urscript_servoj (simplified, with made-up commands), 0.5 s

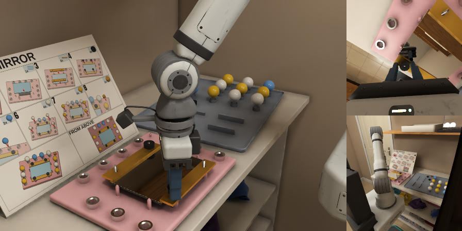R joints -48 34 112 0 34 6, 391 367 63, 0 0 -100, 66 -75 0, 34. Torso joints 510. Base. Camera 59 841 475, 52 -74 -41, -82 -58 0
servoj([-0.8367, 0.5906, 1.9564, -0.0001, 0.5905, 0.1103])
rq_move(176)
set_torso([0.510])
set_base([0.000, 0.000, 0.0000])

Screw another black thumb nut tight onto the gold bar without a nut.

servoj([-0.8339, 0.5893, 1.9574, 0.0057, 0.5943, -1.0395])
set_base([0.000, 0.000, 0.0003])
